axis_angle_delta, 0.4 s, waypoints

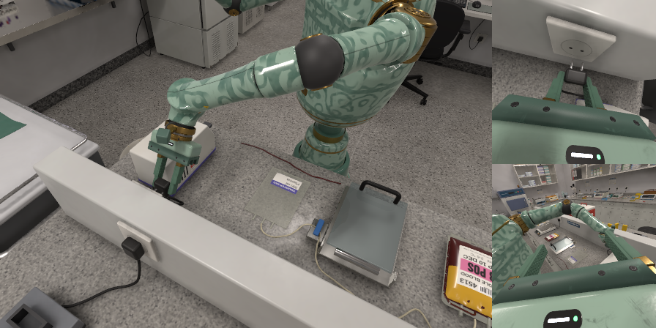R 424 -78 456, -11 99 -11, 99 12 9, 110. L 641 319 123, 42 41 -81, 71 -70 1, 35. Camera 592 809 685, -20 -66 -73, -96 27 2

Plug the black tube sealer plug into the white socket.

right position: 0.0 0.0 0.0
left position: 0.0 0.6 0.8; rotation: 0.48 0.52 0.71 0.2; gripper: 2.5
